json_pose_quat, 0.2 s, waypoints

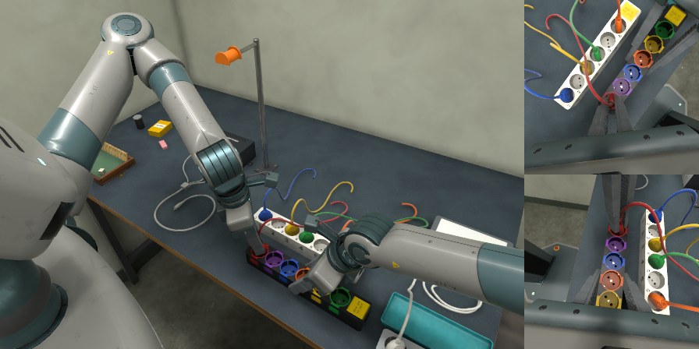R 446 3 828, -6 50 -87, 99 13 0, 50. L 428 122 859, 16 -13 -98, -61 -79 0, 14. Camera 113 -271 1490, 51 58 -64, 71 -70 -7
{"right": {"position": [0.446, 0.003, 0.828], "rotation": [0.194, -0.635, -0.728, -0.171], "gripper": 0.050}, "left": {"position": [0.428, 0.122, 0.859], "rotation": [0.034, 0.942, -0.319, 0.097], "gripper": 0.014}}

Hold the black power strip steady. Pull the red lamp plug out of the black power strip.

{"right": {"position": [0.446, 0.003, 0.820], "rotation": [0.194, -0.635, -0.728, -0.172], "gripper": 0.039}, "left": {"position": [0.428, 0.122, 0.884], "rotation": [0.033, 0.943, -0.315, 0.098], "gripper": 0.000}}
